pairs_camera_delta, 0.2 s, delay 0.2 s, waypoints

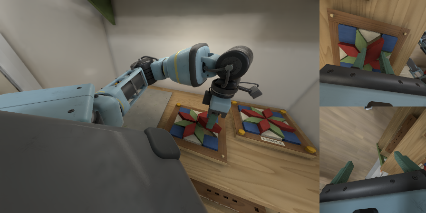R 292 178 1, 0 78 63, -37 -58 72, 110. L 185 54 402, 1 78 63, -40 58 -71, 35. Base. Head 68 39. Camera 1201, 0 -78 -63

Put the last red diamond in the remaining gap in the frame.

R: position x=+0 y=+0 z=+0 | L: position x=+0 y=+8 z=+6 rotation rx=+0.0 ry=+0.0 rz=+0.0 grip=-35 | base forward=+0 left=+0 turn_left=+0.0 | head pan=-0.2 tilt=+0.0
